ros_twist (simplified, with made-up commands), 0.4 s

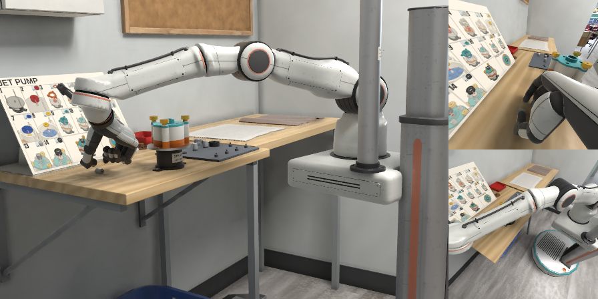R 518 586 874, 50 8 -87, 19 -98 2, 14, tips 24 42 154, 25 92 157, 9 62 105, -14 57 94, -30 56 84. Base. Camera -777 1357 1174, 71 -68 -18, -70 -72 -2

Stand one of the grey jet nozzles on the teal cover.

twist: {linear: {x: 0.000, y: 0.003, z: -0.045}, angular: {x: 0.00, y: 0.00, z: 0.00}}
gripper: {position: 0.013}
thumb: {thumb_x: 0.000, thumb_y: 0.000, thumb_z: 0.000}
index: {index_x: 0.000, index_y: 0.000, index_z: 0.000}
middle: {middle_x: 0.000, middle_y: 0.000, middle_z: 0.000}
ring: {ring_x: 0.000, ring_y: 0.000, ring_z: 0.000}
little: {little_x: 0.000, little_y: 0.000, little_z: 0.000}
cmd_vel: {linear: {x: 0.000, y: 0.000}, angular: {z: 0.000}}
